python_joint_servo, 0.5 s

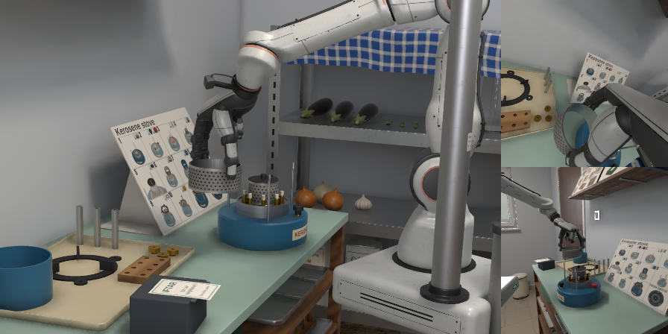R joints -32 -9 122 -51 53 53, 515 195 221, 1 1 -100, 97 -23 0, 111, tips 22 3 177, 34 135 179, 9 135 178, -14 60 79, -31 59 72. Torso joints 457. Base. Camera -789 1433 607, 68 -70 -21, -72 -70 2
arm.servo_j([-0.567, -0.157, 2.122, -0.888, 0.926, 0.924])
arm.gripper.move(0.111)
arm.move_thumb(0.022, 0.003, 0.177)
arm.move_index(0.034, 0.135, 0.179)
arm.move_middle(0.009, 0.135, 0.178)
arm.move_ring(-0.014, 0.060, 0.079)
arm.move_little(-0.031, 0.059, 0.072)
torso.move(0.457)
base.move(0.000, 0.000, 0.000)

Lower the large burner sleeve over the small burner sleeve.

arm.servo_j([-0.259, -0.268, 2.154, -0.671, 0.821, 0.541])
arm.gripper.move(0.097)
arm.move_thumb(0.022, 0.022, 0.178)
arm.move_index(0.033, 0.128, 0.180)
arm.move_middle(0.009, 0.123, 0.178)
arm.move_ring(-0.014, 0.061, 0.079)
arm.move_little(-0.030, 0.059, 0.073)
